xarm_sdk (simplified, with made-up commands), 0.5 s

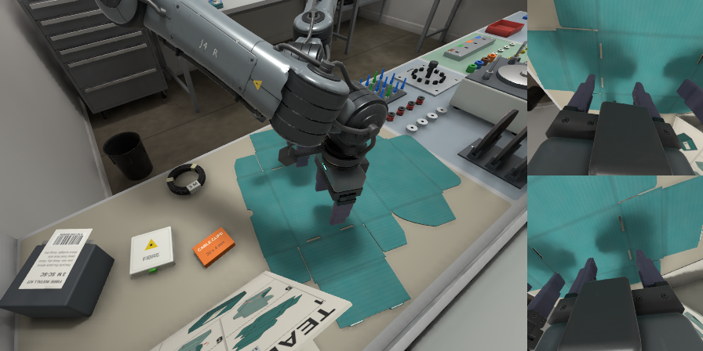R 454 -114 84, 0 0 -100, 92 -39 0, 73. L 297 -71 84, 0 0 -100, 92 -39 0, 70. Camera 634 -366 496, -57 33 -75, 55 83 -5
right.set_servo_cartesian([453.8, -113.8, 84.0, -179.8, 0.2, 67.1])
right.set_gripper_position(656)
left.set_servo_cartesian([297.0, -71.5, 83.5, -179.9, -0.1, 67.2])
left.set_gripper_position(630)

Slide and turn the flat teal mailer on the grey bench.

right.set_servo_cartesian([453.3, -113.8, 41.8, -179.9, 0.3, 67.1])
right.set_gripper_position(4)
left.set_servo_cartesian([298.9, -71.4, 42.3, -179.9, 0.2, 67.2])
left.set_gripper_position(8)
